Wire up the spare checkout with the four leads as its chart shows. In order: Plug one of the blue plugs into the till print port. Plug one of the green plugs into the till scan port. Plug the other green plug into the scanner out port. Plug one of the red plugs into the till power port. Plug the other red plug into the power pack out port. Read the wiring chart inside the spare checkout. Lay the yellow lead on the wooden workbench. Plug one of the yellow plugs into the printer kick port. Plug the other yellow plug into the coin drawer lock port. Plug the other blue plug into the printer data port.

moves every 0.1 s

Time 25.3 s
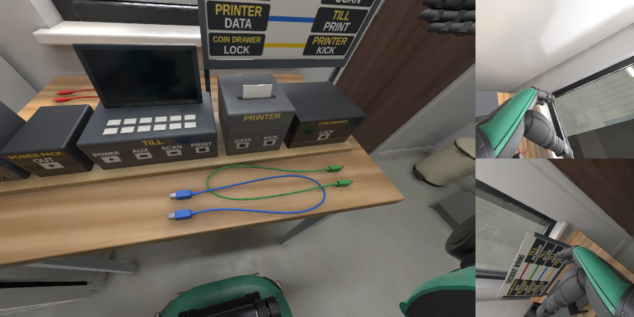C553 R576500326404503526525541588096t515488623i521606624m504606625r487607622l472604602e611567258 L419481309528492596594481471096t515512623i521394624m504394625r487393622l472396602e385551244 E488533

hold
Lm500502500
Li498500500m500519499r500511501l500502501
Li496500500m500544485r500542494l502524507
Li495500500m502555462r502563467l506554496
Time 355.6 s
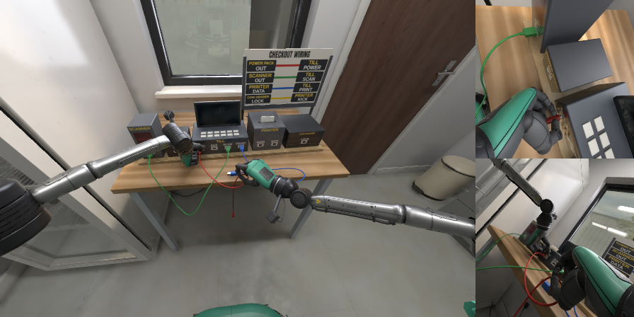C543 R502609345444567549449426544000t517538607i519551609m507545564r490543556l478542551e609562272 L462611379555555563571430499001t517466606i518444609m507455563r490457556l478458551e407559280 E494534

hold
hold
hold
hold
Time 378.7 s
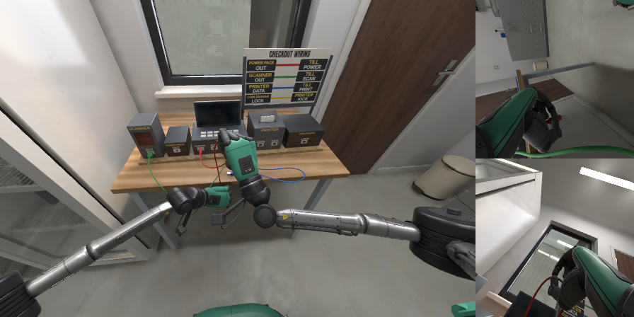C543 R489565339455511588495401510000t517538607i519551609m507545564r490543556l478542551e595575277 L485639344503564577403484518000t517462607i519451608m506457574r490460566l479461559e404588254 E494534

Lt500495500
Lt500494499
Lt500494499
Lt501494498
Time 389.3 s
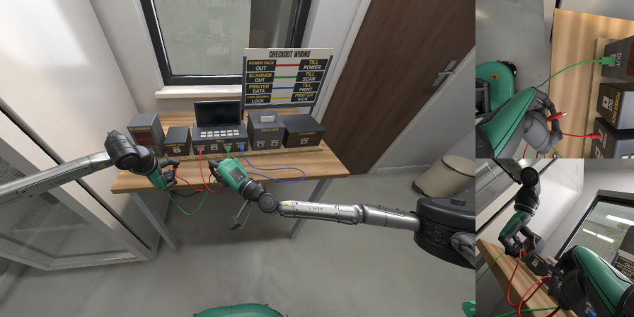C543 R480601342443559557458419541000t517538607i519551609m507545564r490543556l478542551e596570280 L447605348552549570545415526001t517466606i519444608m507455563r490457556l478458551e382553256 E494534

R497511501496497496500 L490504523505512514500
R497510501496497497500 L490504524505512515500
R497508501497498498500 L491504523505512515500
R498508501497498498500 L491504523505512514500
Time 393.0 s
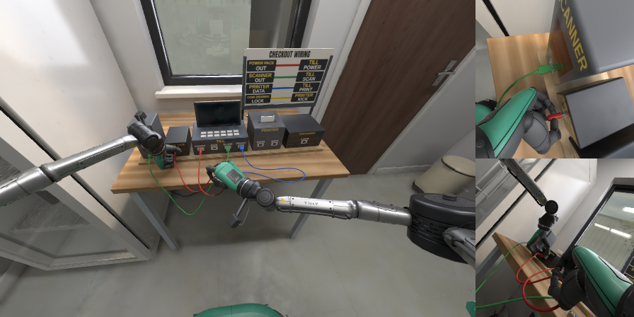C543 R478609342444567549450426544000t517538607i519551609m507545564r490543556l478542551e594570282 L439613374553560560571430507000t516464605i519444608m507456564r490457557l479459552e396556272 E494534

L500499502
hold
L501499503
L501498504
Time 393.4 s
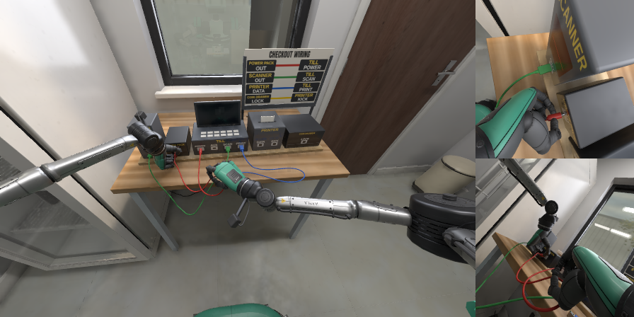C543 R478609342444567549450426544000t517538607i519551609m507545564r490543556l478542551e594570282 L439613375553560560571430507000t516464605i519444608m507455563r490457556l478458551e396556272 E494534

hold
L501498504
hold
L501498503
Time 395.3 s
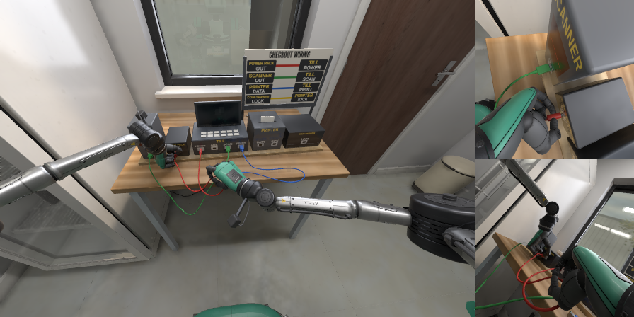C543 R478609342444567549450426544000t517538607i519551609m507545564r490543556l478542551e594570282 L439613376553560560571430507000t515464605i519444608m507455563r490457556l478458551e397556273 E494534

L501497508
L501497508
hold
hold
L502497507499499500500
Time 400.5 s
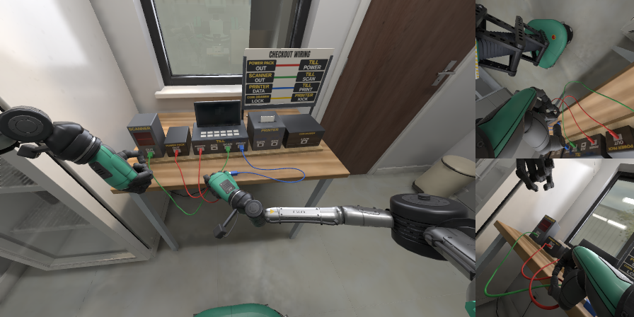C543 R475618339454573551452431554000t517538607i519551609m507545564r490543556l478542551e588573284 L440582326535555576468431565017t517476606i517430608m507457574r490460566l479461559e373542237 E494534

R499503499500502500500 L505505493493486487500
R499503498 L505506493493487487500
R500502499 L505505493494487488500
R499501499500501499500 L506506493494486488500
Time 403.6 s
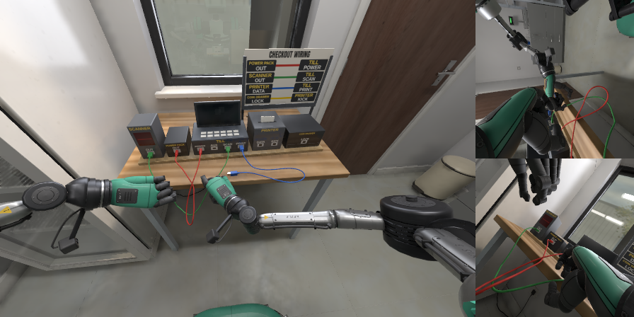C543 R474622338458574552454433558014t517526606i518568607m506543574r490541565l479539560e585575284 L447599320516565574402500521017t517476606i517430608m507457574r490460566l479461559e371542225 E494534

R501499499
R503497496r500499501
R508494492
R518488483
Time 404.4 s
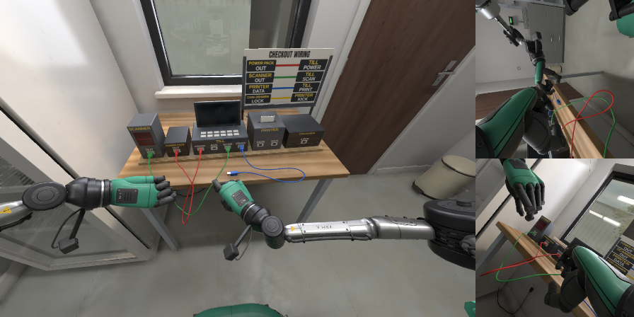C543 R487613326458574552454433558014t517526606i518568607m506543574r490540566l479539560e599569278 L447599320516565574402500521017t517476606i517430608m507457574r490460566l479461559e371542225 E494534

hold
hold
hold
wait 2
R500499500
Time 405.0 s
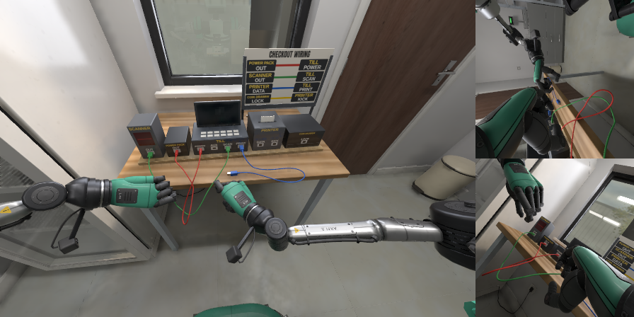C543 R487613325458574552454433558014t517526606i518568607m506543574r490540566l479539560e601568277 L447599320516565574402500521017t517476606i517430608m507457574r490460566l479461559e371542225 E494534

R499498500
R498497500e500503498
R496495500499500501500e499507496
R494494500498500501500e498510494
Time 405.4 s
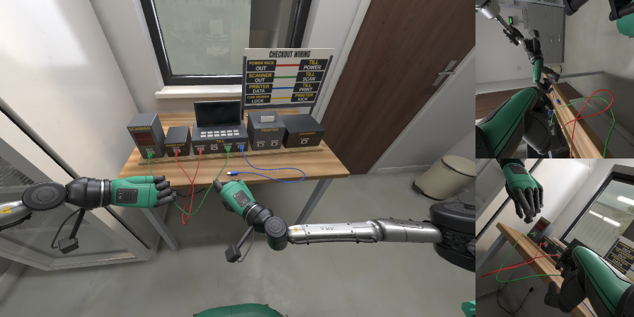C543 R487612325458575552454433559014t517526606i518568607m506543574r490540566l479539560e600569276 L447599320516565574402500521017t517476606i517430608m507457574r490460566l479461559e371542225 E494534

R493492502498501501500e497512494
R493490502498501502500e497514491
R494488503497501502500e498517489
R496486505497501502500e498518486
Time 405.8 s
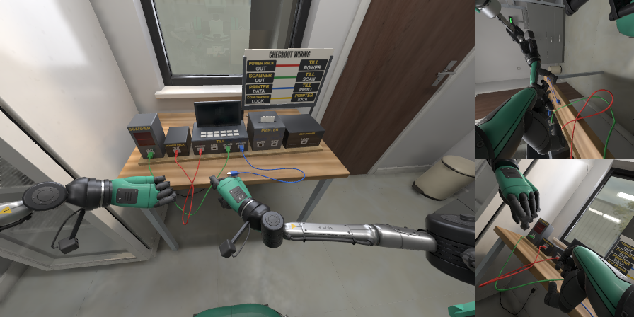C543 R484608326457576550456435562014t517526606i518568607m506543574r490540566l479539560e599575273 L447599320516565574402500521017t517476606i517430608m507457574r490460566l479461559e371542225 E494534

R499485507497501503500e498520483
R503484509497502503500e498520480
R507484511497503504500e498521477
R512484513498503504500e498521475
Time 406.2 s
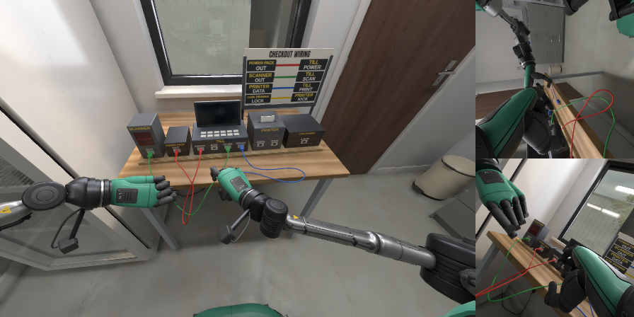C543 R485602329455576547460436566014t517526606i518568607m506543574r490540566l479539560e598583266 L447599320516565574402500521017t517476606i517430608m507457574r490460566l479461559e371542225 E494534

R519486514499504504500e498520471
R526487516499505503500e499519469
R533488517499506503500e499517466
R539491517500506502500e499516464
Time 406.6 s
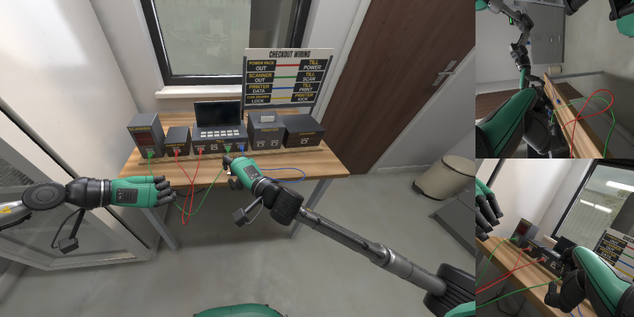C543 R495597336455575548467436569014t517526606i518568607m506543574r490540566l479539560e598590254 L447599320516565574402500521017t517476606i517430608m507457574r490460566l479461559e371542225 E494534

R545494517501507501500e500513463
R551496516501508500500e500511462
R555498513502509500500e500508462
R558500510502509499500e500506462
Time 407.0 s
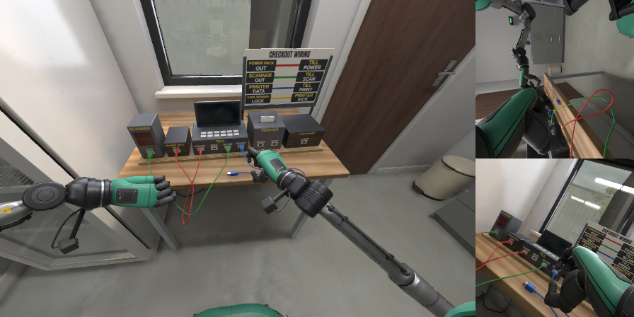C543 R514595342459574553474435571014t517526606i518568607m506543574r490540566l479539560e598594239 L447599320516565574402500521017t517476606i517430608m507457574r490460566l479461559e371542225 E494534

R559502507502510497500e500503463
R558501504503509496500e500501465
R556501501503509495500e500498468
R552502498502508495500e500498471
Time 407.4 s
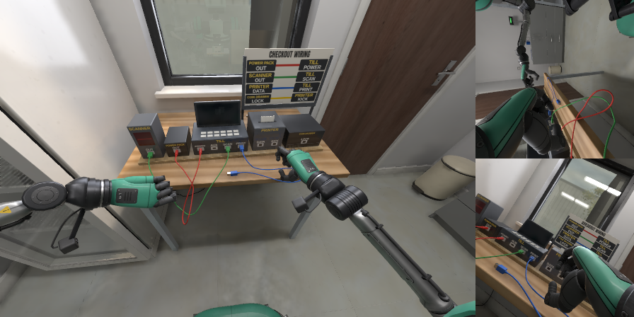C543 R538596343469574560480434572014t517526606i518568607m506543574r490540566l479539560e599594225 L447599320516565574402500521017t517476606i517430608m507457574r490460566l479461559e371542225 E494534

R547501497502508495500e500497474
R541501496502507495500e500497478
R535499496502506495500e499496482
R527499496501504496500e499497486
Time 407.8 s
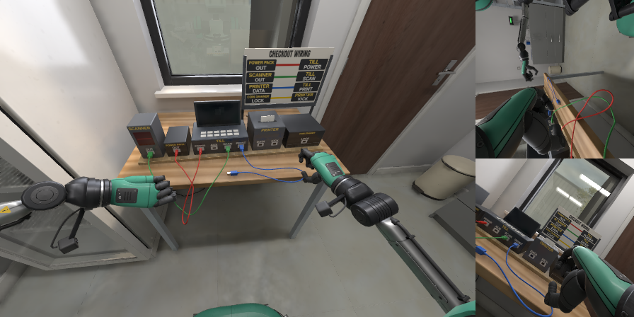C543 R556596342480574564482433572014t517526606i518568607m506543574r490540566l479539560e600592216 L447599320516565574402500521017t517476606i517430608m507457574r490460566l479461559e371542225 E494534

R519499497501503497500
R511500498
R505500499500501499500
R501500500
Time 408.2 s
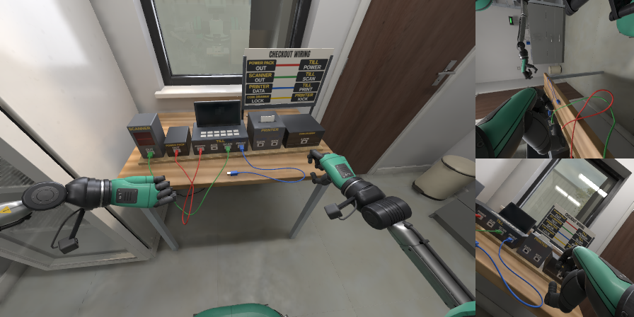C543 R561596341483574565482433572014t517526606i518568607m506543574r490540566l479539560e600591213 L447599320516565574402500521017t517476606i517430608m507457574r490460566l479461559e371542225 E494534

hold
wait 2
B501498500
B502493500
B504485500
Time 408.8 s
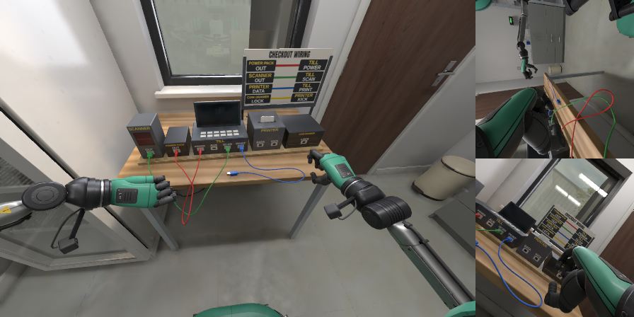C543 R561596341484574565482433572014t517526606i518568607m506543574r490540566l479539560e600591214 L447599320516565574402500521017t517476606i517430608m507457574r490460566l479461559e372542226 E494534

B507476500
B510468500
B513460500
B515453500
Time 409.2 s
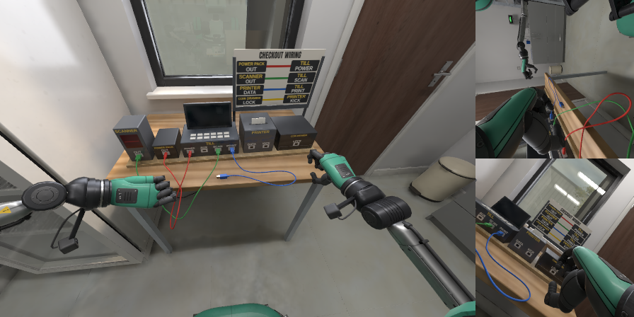C543 R561596341484574565482433572014t517526606i518568607m506543574r490540566l479539560e600591214 L447599320516565574402500521017t517476606i517430608m507457574r490460566l479461559e371542225 E494534

B517447500
B518442499
B519436499
B521432500
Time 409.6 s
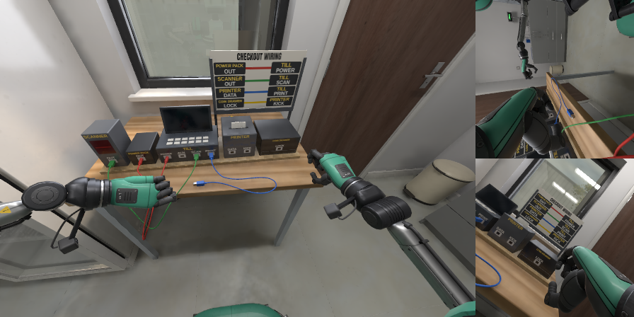C543 R561596341484574565482433572014t517526606i518568607m506543574r490540566l479539560e600591214 L447599320516565574402500521017t517476606i517430608m507457574r490460566l479461559e371542225 E494534

B522429500
B523427500
B523425499
B523426500
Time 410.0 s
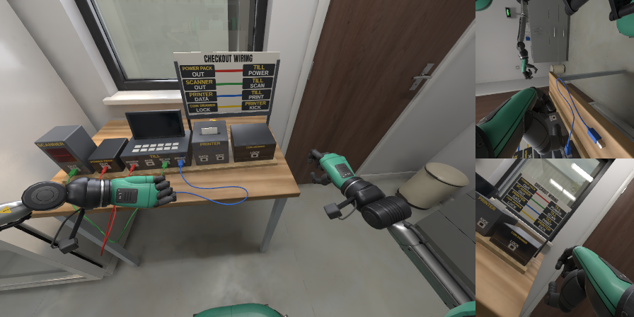C543 R561596341484574565482433572014t517526606i518568607m506543574r490540566l479539560e600591213 L447599320516565574402500521017t517476606i517430608m507457574r490460566l479461559e371542225 E494534

B522427500
B522429500
B521432499
B520436499
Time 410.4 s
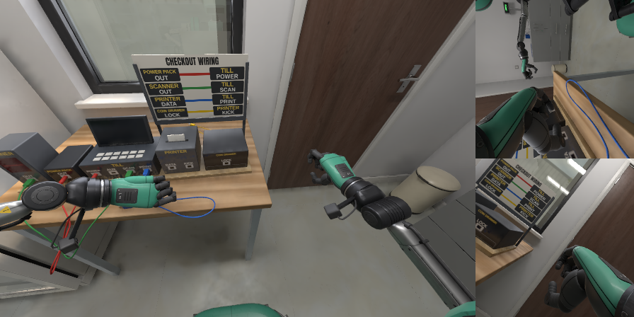C543 R561596341484574565482433572014t517526606i518568607m506543574r490540566l479539560e599591213 L447599320515565574402500521017t517476606i517430608m507457574r490460566l479461559e371542225 E494534

B518441500
B516447500
B514454500
B512461500
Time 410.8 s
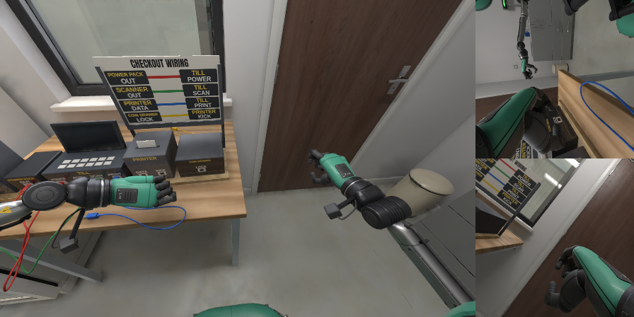C543 R561596341484574565482433572014t517526606i518568607m506543574r490540566l479539560e599591213 L447599320515566574402500521017t517476606i517430608m507457574r490460566l479461559e370542225 E494534

B510468500
B507476500
B505485500
B502493500
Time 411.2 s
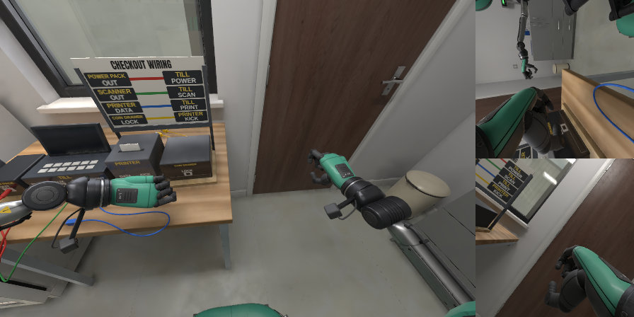C543 R561596341483574565482433572014t517526606i518568607m506543574r490540566l479539560e599591213 L447599320515566574402500521017t517476606i517430608m507457574r490460566l479461559e370542225 E494534

B501496503
B500493508
B500488515
B501482521
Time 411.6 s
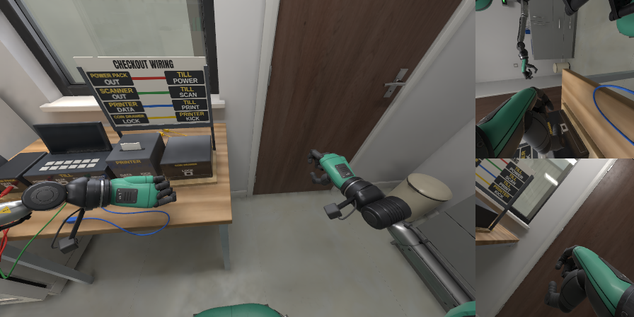C543 R562596341484574565482433572014t517526606i518568607m506543574r490540566l479539560e601591214 L447599320516565574402500521017t517476606i517430608m507457574r490460566l479461559e372542225 E494534

B501476528
B502470534
B502465541
B503461546
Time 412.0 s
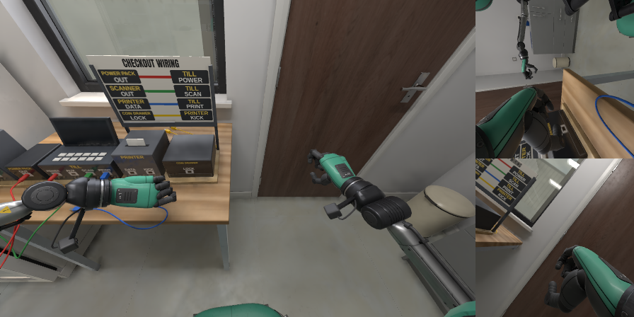C543 R561596341484574565482433572014t517526606i518568607m506543574r490540566l479539560e600591214 L447599320516565574402500521017t517476606i517430608m507457574r490460566l479461559e371542226 E494534

B503456552
B504451556
B504447562
B504444566
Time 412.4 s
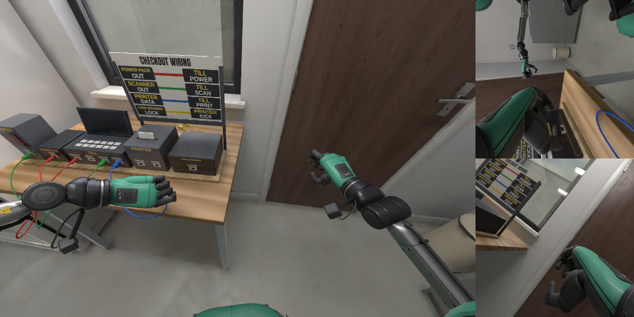C543 R561596341484574565482433572014t517526606i518568607m506543574r490540566l479539560e600591214 L447599320516565574402500521017t517476606i517430608m507457574r490460566l479461559e371542225 E494534

B505440570
B506437573
B506434576
B506432578
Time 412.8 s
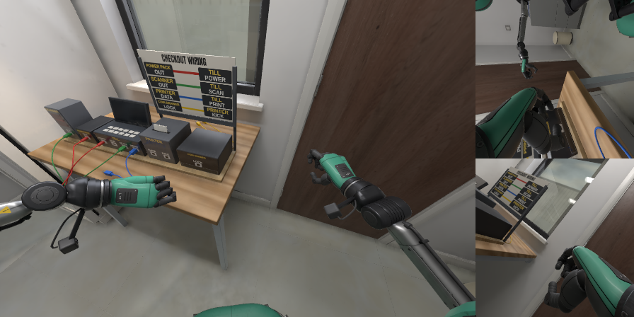C543 R561596341484574565482433572014t517526606i518568607m506543574r490540566l479539560e600591214 L447599320516565574402500521017t517476606i517430608m507457574r490460566l479461559e371542226 E494534

B507430580
B508430582
B507429583
B507429584
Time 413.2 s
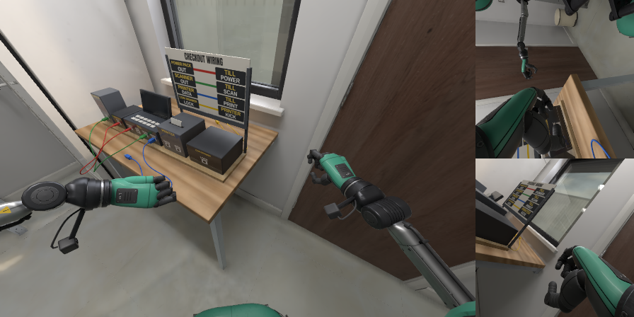C543 R561596341484574565482433572014t517526606i518568607m506543574r490540566l479539560e600591214 L447599320516565574402500521017t517476606i517430608m507457574r490460566l479461559e371542225 E494534

B507428583
B507429583
B507430581
B507432580
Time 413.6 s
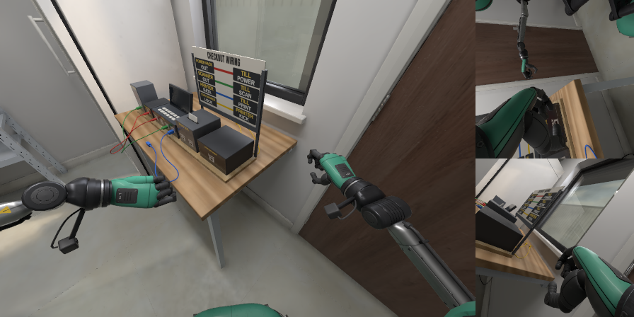C543 R561596341484574565482433572014t517526606i518568607m506543574r490540566l479539560e599591214 L447598320516565574402500521017t517476606i517430608m507457574r490460566l479461559e371542226 E494534

B506434577
B506436574
B506439571
B505442568
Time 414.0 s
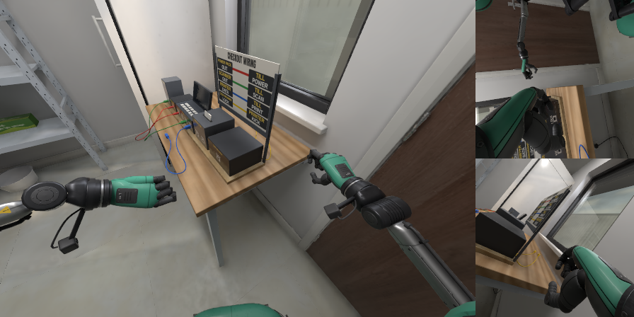C543 R561596341484574565482433572014t517526606i518568607m506543574r490540566l479539560e600591214 L447599320516565574402500521017t517476606i517430608m507457574r490460566l479461559e371542226 E494534

B504446564
B504449559
B503453553
B503458548
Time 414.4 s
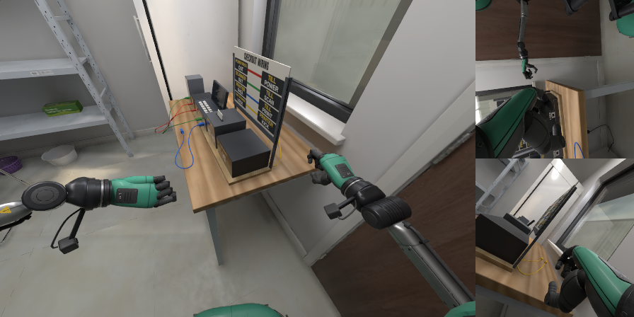C543 R561596341484574565482433572014t517526606i518568607m506543574r490540566l479539560e600591214 L447599320516565574402500521017t517476606i517430608m507457574r490460566l479461559e371542225 E494534

B502463543
B502468537
B501473531
B501479525
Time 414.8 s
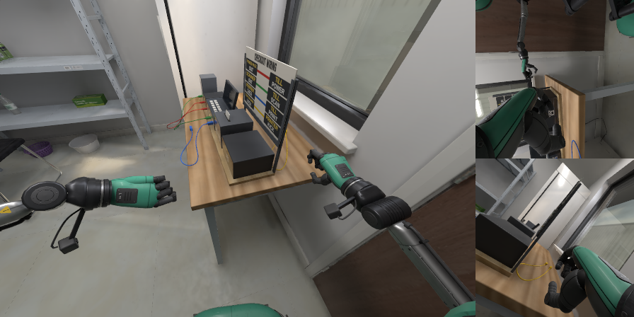C543 R561596341484574565482433572014t517526606i518568607m506543574r490540566l479539560e599591214 L447599320515565574402500521017t517476606i517430608m507457574r490460566l479461559e371542225 E494534

B501485518
B501490511
hold
hold
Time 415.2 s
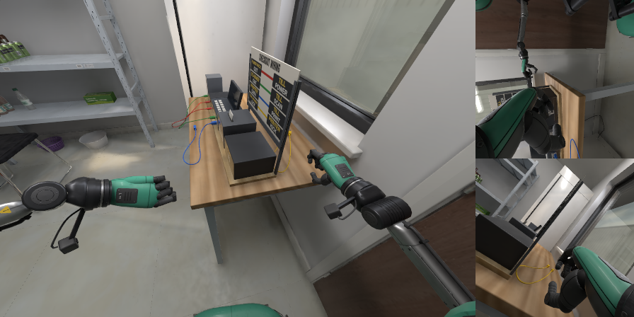C543 R561596341484574565482433572014t517526606i518568607m506543574r490540566l479539560e600591213 L447599320515566574402500521017t517476606i517430608m507457574r490460566l479461559e371542225 E494534

hold
hold
hold
hold
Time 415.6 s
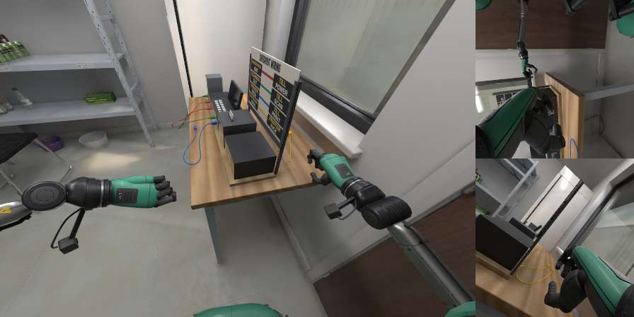C543 R561596341484574565482433572014t517526606i518568607m506543574r490540566l479539560e600591214 L447599320516565574402500521017t517476606i517430608m507457574r490460566l479461559e371542225 E494534

Re494504499
Re484512498
Re474518498
Re468521498
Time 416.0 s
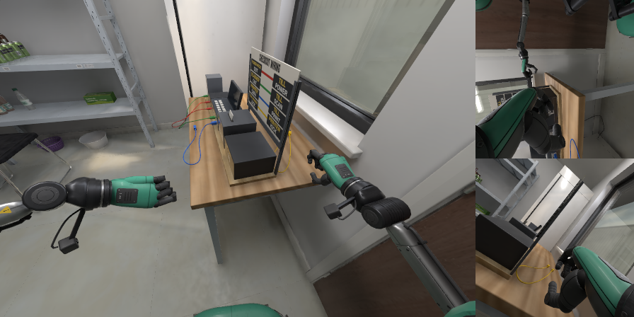C543 R561596341484575565482433572014t517526606i518568607m506543574r490540566l479539560e594595213 L447599320516566574402500521017t517476606i517430608m507457574r490460566l479461559e371542225 E494534

Re464521500
Re461521501
R501499500e458519503
Re456517505
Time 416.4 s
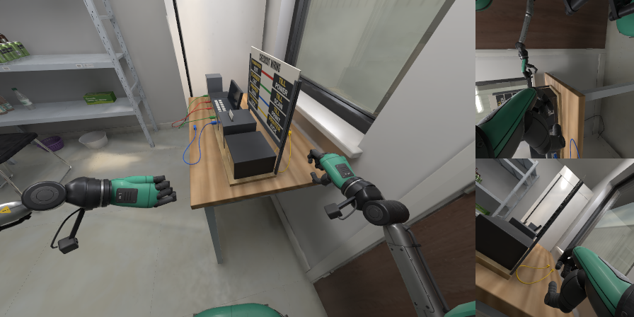C543 R561596341483574565482433572014t517526606i518568607m506543574r490540566l479539560e579603213 L447599320516565574402500521017t517476606i517430608m507457574r490460566l479461559e371542225 E494534

hold
Re485505502
R500500500
hold
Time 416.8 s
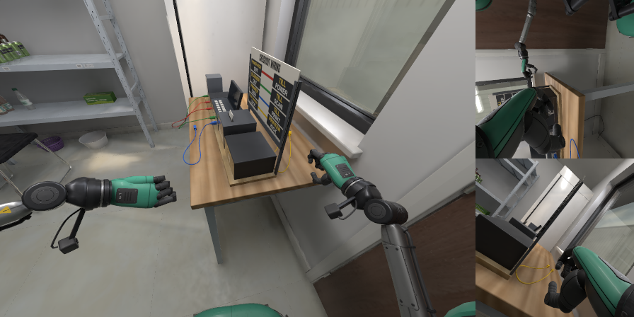C543 R561596341483574565482433572014t517526606i518568607m506543574r490540566l479539560e571606215 L447599320516565574402500521017t517476606i517430608m507457574r490460566l479461559e371542225 E494534

hold
R499502506497496496500t500503500i500497500
R497505512494492492500t500502500i500499500
R497508516492490489500t500505499i500496499m500500498r500500498l500500498
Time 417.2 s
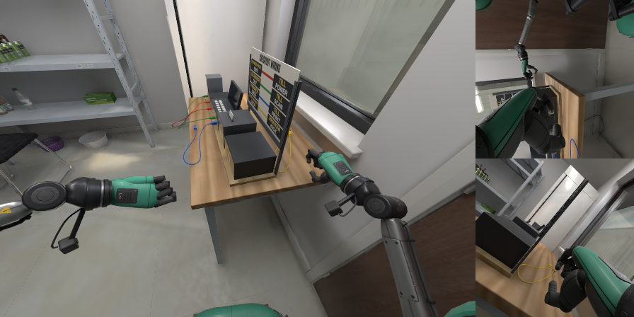C543 R561597343484578561475437574012t517528606i518566608m506543574r490540566l479539560e575605219 L447599320516565574402500521017t517476606i517430608m507457574r490460566l479461559e371542226 E494534

R497509517492489488500t500502500i500498500m500501500r500500501l500499500
R497508517492488488500t500501499i500497499m500500499r500501500l501500500
R496508517491488488500t500499501i500499501m500500501r500500501l500500501
R496508516491488488500t500500499i500498500
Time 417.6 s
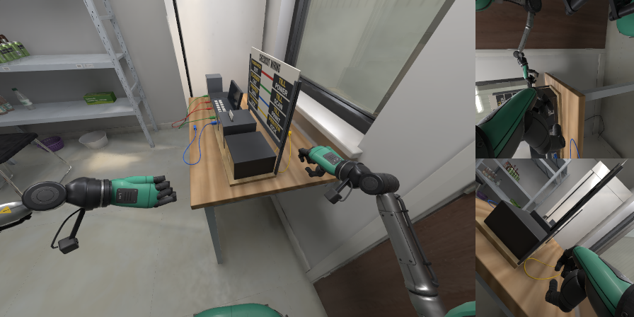C543 R560601349489586549454452574009t517530606i518564607m506544573r490540566l479539559e586602232 L447599320516565574402500521017t517476606i517430608m507457574r490460566l479461559e371542225 E494534

R497508517491488488500t501505498i501495498m500500498r500500498l500500498
R497509517492488488500t500501500i500501500m500500501r500500501l501500500
R496509517492488488500i500502501r500500501l500500501
R496509517492489488500r500500501l500500501
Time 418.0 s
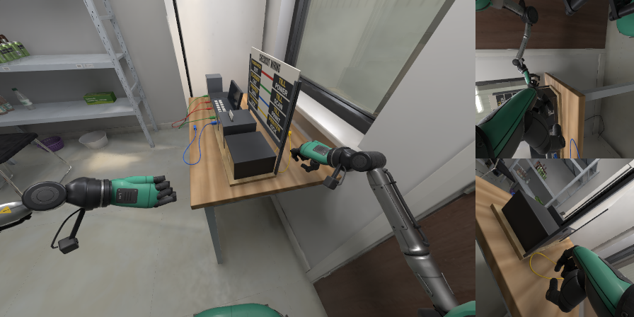C543 R559605356497593537435470570006t518532606i518563607m506543574r490540566l479539559e593596246 L447599320515565574402500521017t517476606i517430608m507457574r490460566l479461559e371542225 E494534

R496508517491489489500
R496508517491488489500
R496508516492488488500
R496507515493489489500
